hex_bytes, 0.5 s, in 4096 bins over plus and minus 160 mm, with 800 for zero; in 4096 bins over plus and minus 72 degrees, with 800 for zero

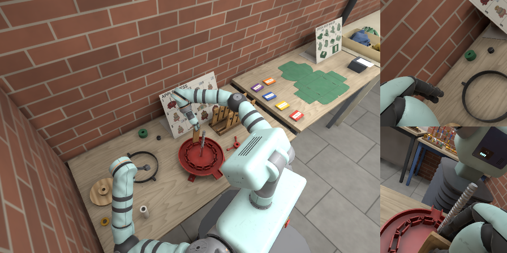R 64 878 738, 28 95 10, 36 -1 -93, 7, tips 13 28 104, 18 47 106, 3 48 105. L -233 822 440, 5 100 1, 49 -1 -87, 81, tips 13 10 103, 18 -89 104, 3 -90 105. Base. Camera 1092, 2 76 65, 100 -3 0

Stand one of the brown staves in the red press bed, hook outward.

7DC81187C7EC80B80CFFF800800800800800800800800800800800800800800800000800800800800800800800800800800800800
